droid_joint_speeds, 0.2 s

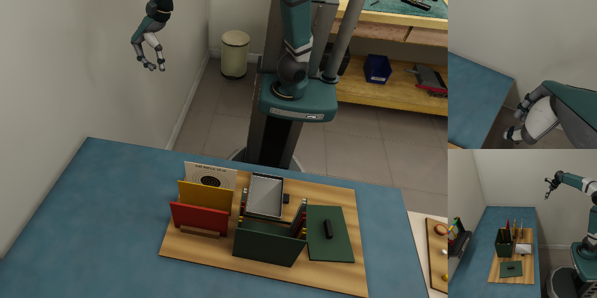R joints 61 7 88 63 47, 341 -430 280, 35 28 -89, -15 -93 -35, 20, tips 19 11 125, 21 45 120, 5 47 118. Torso joints 528. Base. Camera 1013 -119 757, -64 -9 -76, -17 99 3

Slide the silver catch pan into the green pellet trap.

[-0.33, -0.27, 0.58, 0.03, 1.20, 0.78, 0.000, 0.000, 0.000, 0.000, 0.000, 0.000, 0.000, 0.000, 0.000, 0.000, 0.000, 0.000, 0.00]
